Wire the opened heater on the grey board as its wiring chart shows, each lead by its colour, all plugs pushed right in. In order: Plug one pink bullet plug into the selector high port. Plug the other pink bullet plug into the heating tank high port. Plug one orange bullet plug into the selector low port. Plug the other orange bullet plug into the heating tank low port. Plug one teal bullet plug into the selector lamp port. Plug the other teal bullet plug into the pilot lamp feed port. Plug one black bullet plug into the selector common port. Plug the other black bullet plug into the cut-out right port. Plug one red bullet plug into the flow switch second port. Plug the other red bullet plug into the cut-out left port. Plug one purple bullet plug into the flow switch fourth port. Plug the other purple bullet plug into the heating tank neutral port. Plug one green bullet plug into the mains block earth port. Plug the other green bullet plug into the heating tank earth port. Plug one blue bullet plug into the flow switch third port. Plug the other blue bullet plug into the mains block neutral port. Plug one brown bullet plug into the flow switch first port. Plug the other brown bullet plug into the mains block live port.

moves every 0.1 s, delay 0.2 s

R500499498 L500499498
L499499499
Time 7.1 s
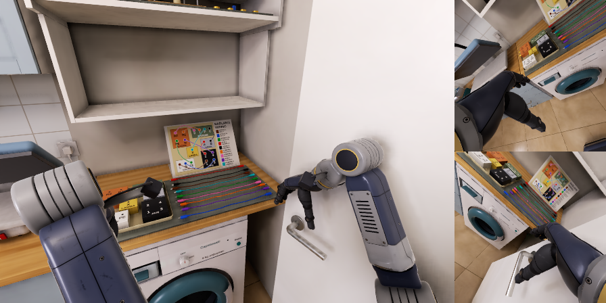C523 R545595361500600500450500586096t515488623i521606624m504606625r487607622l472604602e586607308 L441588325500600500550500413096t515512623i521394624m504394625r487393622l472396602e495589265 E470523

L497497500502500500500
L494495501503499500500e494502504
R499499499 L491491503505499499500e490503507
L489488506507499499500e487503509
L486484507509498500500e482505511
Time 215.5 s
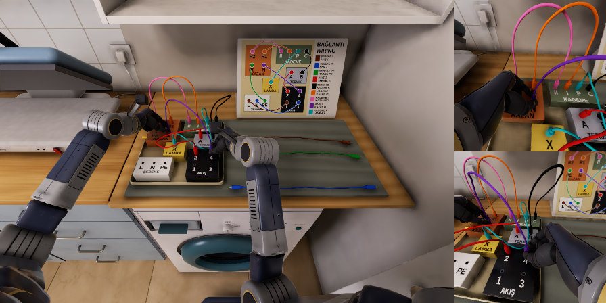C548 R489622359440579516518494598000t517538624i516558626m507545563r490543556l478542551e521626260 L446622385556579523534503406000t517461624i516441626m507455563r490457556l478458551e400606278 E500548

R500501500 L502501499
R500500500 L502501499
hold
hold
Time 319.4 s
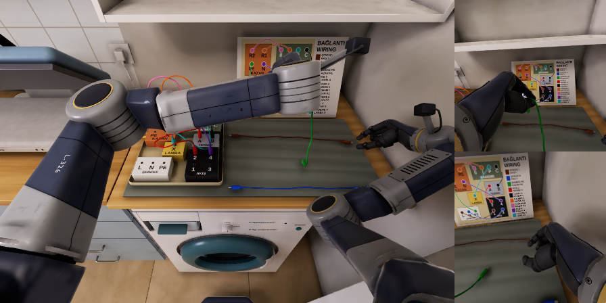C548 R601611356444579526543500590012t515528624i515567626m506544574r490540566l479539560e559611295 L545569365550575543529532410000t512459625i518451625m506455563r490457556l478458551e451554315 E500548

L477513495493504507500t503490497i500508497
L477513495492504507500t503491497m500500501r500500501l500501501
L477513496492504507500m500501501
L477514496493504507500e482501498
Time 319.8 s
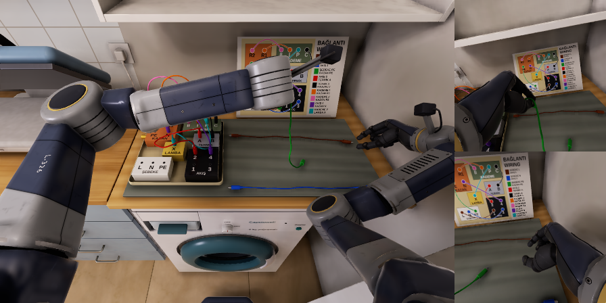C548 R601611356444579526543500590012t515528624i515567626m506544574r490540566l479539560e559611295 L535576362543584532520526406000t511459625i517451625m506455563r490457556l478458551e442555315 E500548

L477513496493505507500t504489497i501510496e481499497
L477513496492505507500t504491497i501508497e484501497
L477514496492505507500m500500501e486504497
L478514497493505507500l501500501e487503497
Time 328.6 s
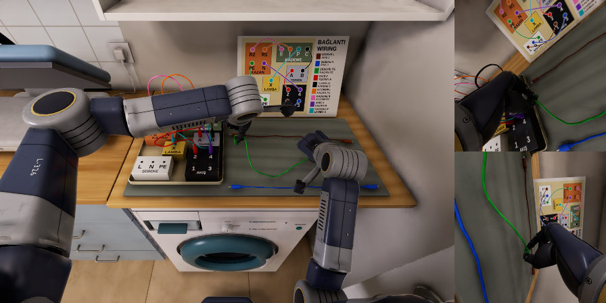C548 R570625355551578535450494587001t514535624i516557626m506544565r490541557l479541552e548633258 L510608359497600500499500400000t512458624i521454624m506455563r490457556l478458551e435557314 E500548

R525496503496510509500 L503519499501500511500
R525497503496509510500r500502499 L506515499501500511500
R525497503497509510500 L507511499500500510500
R525497503497510509500 L508509499500500508500
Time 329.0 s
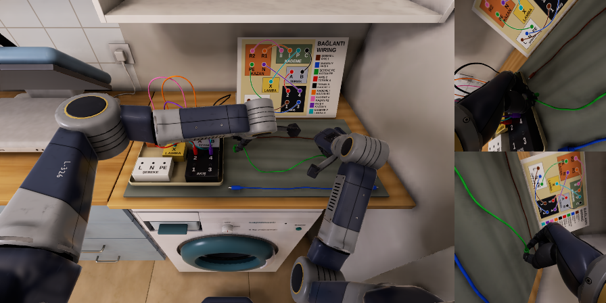C548 R582625357542588521467493594001t515535624i517557626m506545562r490542556l478542551e548630269 L510620359478597500499500400000t512458624i521455624m506455563r490457556l478458550e444561315 E500548

R524496504496510509500 L507508499500500506500
R524496503496510510500 L507508499500500505500
R524497503496509509500 L507508500
R523497503497509508500 L507507500
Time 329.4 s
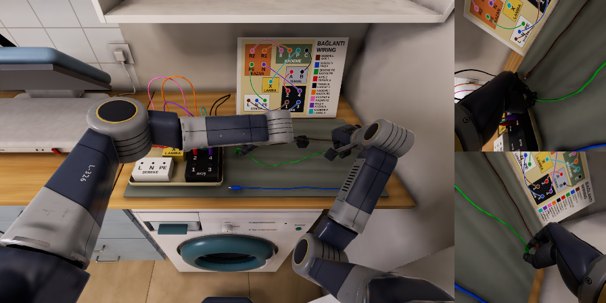C548 R593625358530595511483494598001t515535624i517557626m506545562r490543556l478542551e551625279 L513625359465594500500499400000t511458624i521455624m506455563r490457556l478458550e454562315 E500548

R520497502497508507500 L506507499
R516497502498506506500t504513496 L505507499
R509498501499504503500 L502504499
Rt500508497i501489496 Lt506486495i499511495
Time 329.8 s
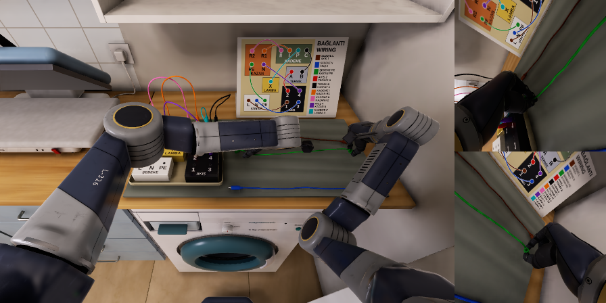C548 R602624359518598502497499600001t515535624i517557626m506545562r490543556l478542551e556619288 L516629359463593500499499400000t511457624i521456623m506455563r490457556l478458550e459565314 E500548

R499499498500500500500t499509497i501488495 Lt505488496i498509496
Rt498498502i499500501m500499512r500497511l501497509
Rt499500502i500500501
R499499499t500502501r500498509
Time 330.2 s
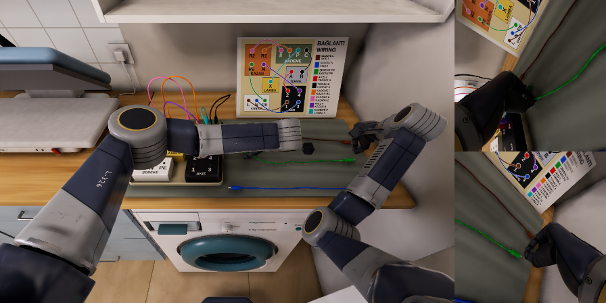C548 R605624360515599500500500600000t516540623i517551625m506545562r490543556l478542551e557617289 L517630359463593500500499400000t509457624i519456623m506455563r490457556l478458551e460566314 E500548

Rt500503499i501496499 Li498506497
Rt501513495i502486495m500500499r500500498l500501499
Rt501517494i503482493m500500497r500500497l501500497
Rt500507498i501492498r500500497l501500497 Lt507490497i501508496
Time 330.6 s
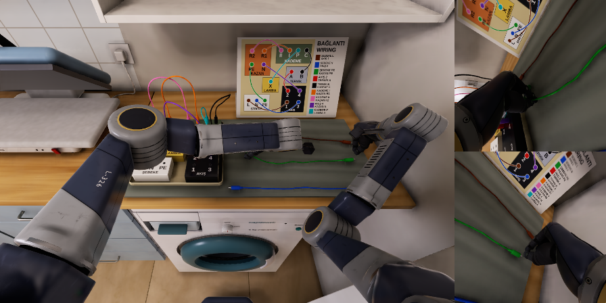C548 R605624360514599500500500600000t515540625i517552626m506544574r490540566l479539560e557617289 L517630359463593500499499400000t511455623i521457623m506455563r490457556l478458550e460565314 E500548

Rt500504499i500498499m500500497r500500497l501500497
Rt501502499i500501500m500500497l500501498
Rm500500499r500501500l500501500
Ri500501500m500500502r500500502l500500502
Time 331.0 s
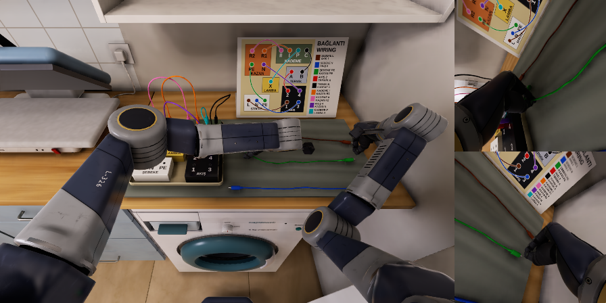C548 R605624360515599500500500600000t514539625i517550625m506544571r490540563l479539557e557617289 L517630359463593500499499400000t508455623i518457623m506455563r490457556l478458551e460565314 E500548

Rt500504499
Ri501500500r500500502
hold
Ri500501500
Rm500500501
Rl500500501
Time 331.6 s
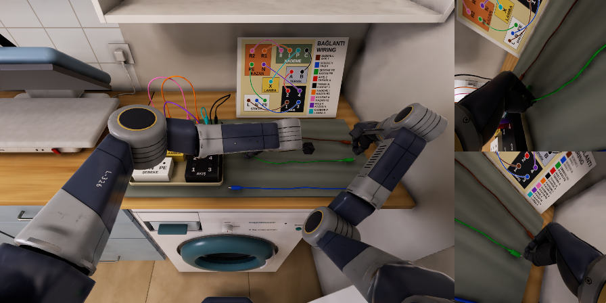C548 R605624360515599500500500600000t515538625i517550625m506544573r490541564l479539558e557617289 L517630359463593500499499400000t508455623i518457623m506455563r490457556l478458550e460565314 E500548

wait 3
Rt500503499
hold
Rt500501499i500504501 Lt508493498i501503498m500501501r500501501l500501501
Rt500495499i498512502m500500501r500500501 Lt507504500i498491502m500501505r500501502l501501503
Rt500489499i498516501l500500501 Lt507514501i497481503m500502510r500504506l501502507
Rt500489500i498516500m500500501 Lt506517502i497478504m500501509r500502505l501501505
Lt507516502i497478503m500500506r500501504
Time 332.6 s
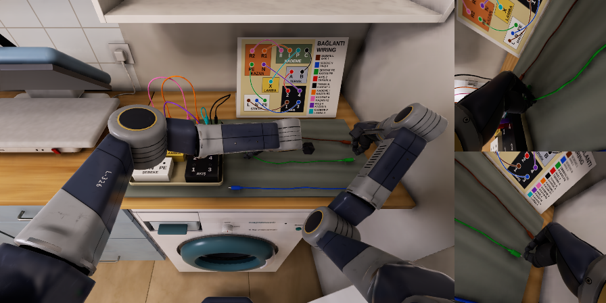C548 R605624360515599500500500600000t514537624i517551626m506544573r490541565l479539559e557617289 L517630359463593500499499400000t509455622i519458622m506456564r490457557l478459552e460565314 E500548

Rt500497500i499505499 Lt503508501i499489501r500500502l500500502
Lt501502500i499496500m500500501r500500502
Rt500501500 Lr500500502l500500502
L500495499r500500502
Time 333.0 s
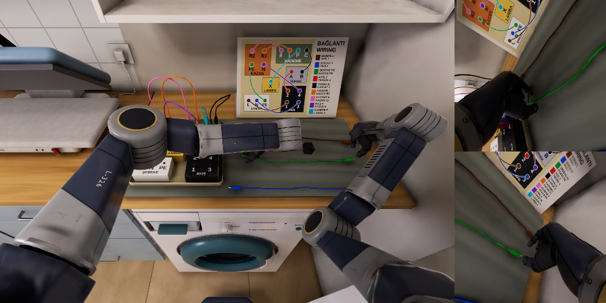C548 R605624360515599500500500600013t514527624i515567626m506544574r490541566l479539560e557617289 L517630359463593500499499400012t515472624i515434625m507456574r490460563l478460557e460565314 E500548

L502490499r500500502
L503486499l501501501
L503484498r500500501
L502481499
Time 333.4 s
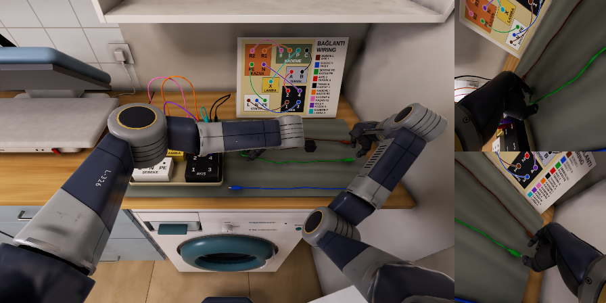C548 R605624360515599500500500600012t514528624i515567626m506544574r490541566l479539560e557617289 L518627359463593500499499400011t515472624i515434626m507457574r490460565l478460559e461565314 E500548

L502477499
L502478499
L501482499
L500488499e501491499
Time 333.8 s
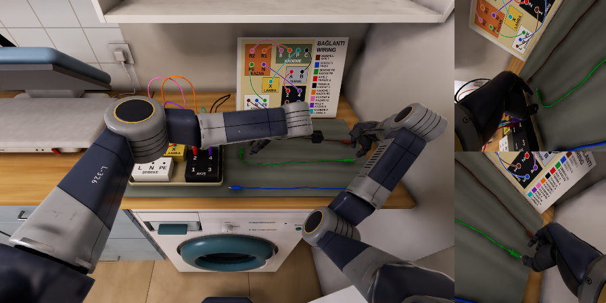C548 R605624360515599500500500600012t514528624i515567626m506544574r490541566l479539560e557617289 L520618359463593500499499400011t515472624i515434626m507457574r490460566l479461560e462561314 E500548

hold
hold
hold
hold
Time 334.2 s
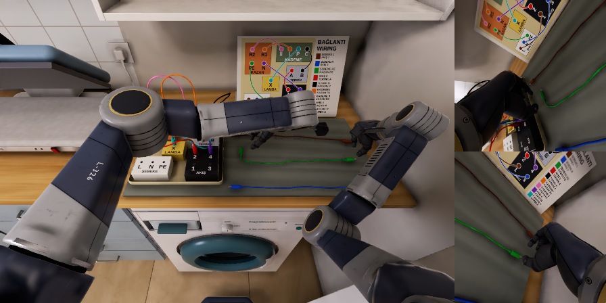C548 R605623360515599500500500600012t514528624i515567626m506544574r490541566l479539560e557617290 L520613359463593500499499400011t515472624i515434626m507457574r490460566l479461560e462557314 E500548

hold
hold
R498499498
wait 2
R495497498500499494500 L498500499500506500500
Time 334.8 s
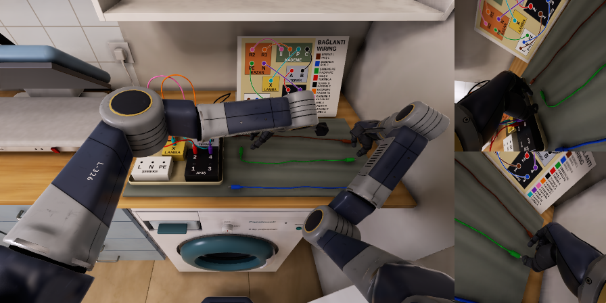C548 R605623359515599500500500600012t514528624i515567626m506544574r490541566l479539560e557617290 L520613359463593500499499400011t515472624i515434626m507457574r490460566l479461560e462557313 E500548

R492494497500498489500 L497501499500513500500
R491492496501497486500 L495502500500516500500
R490492496501497484500 L495502501500518499500
R491495495501498484500 L496501501500518499500
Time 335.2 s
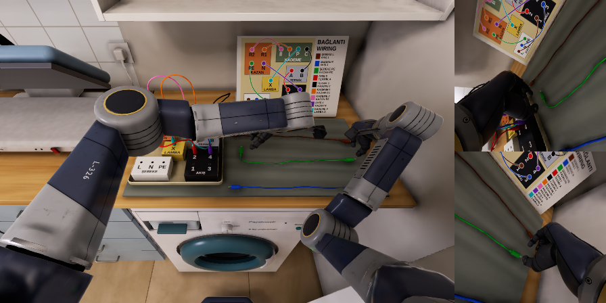C548 R604622359520598500499500600012t514528624i515567626m506544574r490541566l479539560e555618288 L520614359463593502493499400011t515472624i515434626m507457574r490460566l479461560e458557314 E500548

R492498496501498486500 L496501500500518500500e478498501
R494502497500498489500 L496502500500519500500e476497500
R496505498500498492500 L495501501501518500500
R498510498500499495500 L495501501501518500500
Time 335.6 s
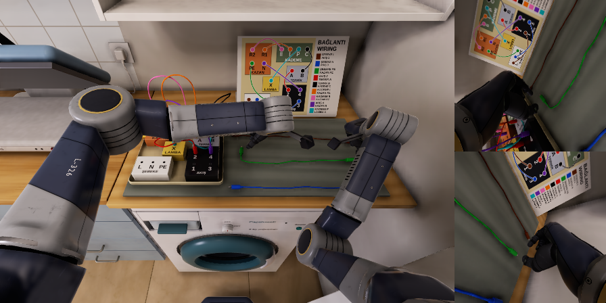C548 R601619358545589503495499600012t514528624i515567626m506544574r490541566l479539560e553623282 L519615360465593513463499407011t515472624i515434626m507457574r490460566l479461560e449556315 E500548

R498512499500500497500 L495501501500518499500
R498508499500500498500 L495502501499518499500
L495502501500518500500e480502497
L495501501500518500500e479502496
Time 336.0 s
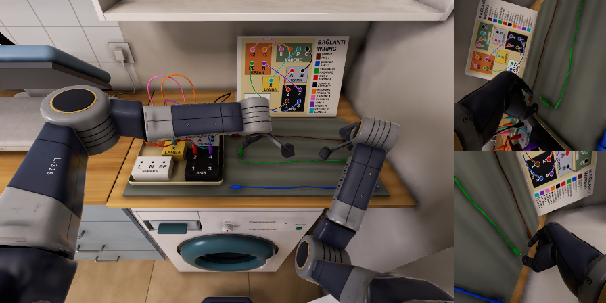C548 R600623357552585504493500600012t514528624i515567626m506544574r490541566l479539560e552626277 L517615362470593523438500422011t515472624i515434626m507457574r490460566l479461560e438557315 E500548

L495501501500518499500e481504496
L496502501500518499500e483506496
Re500499501 L496502501500519500500e484506496
L495502501500519500500e485507496
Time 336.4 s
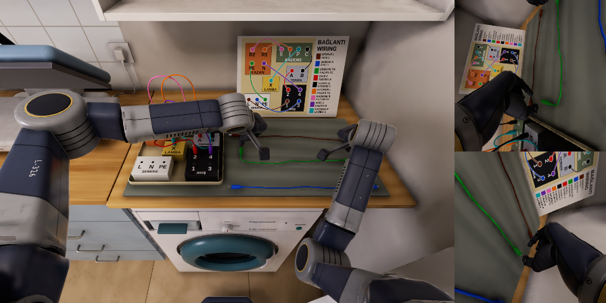C548 R600624357553585504493500600012t514528624i515567626m506544574r490541566l479539560e552627276 L515616363478593530419500442011t515472624i515434626m507457574r490460566l479461560e429558313 E500548

L495503502500518500500e487508496
L495504502500518500500
L495504501500518500500
L495504501500518500500
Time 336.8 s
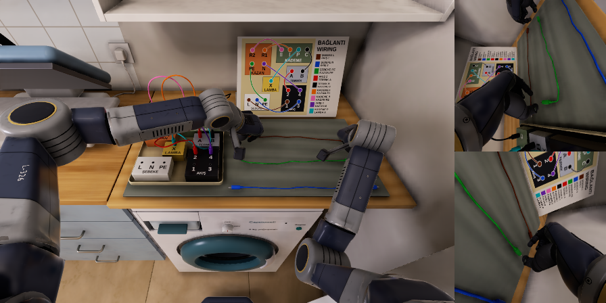C548 R600624357553585504493500600012t514528624i515567626m506544574r490541566l479539560e552627276 L514618364488593535405500468011t515472624i515434626m507457574r490460566l479461560e423561311 E500548

L496506500500518500500
L496507500501517500500
L497507501501515500500
L498507500500510500500
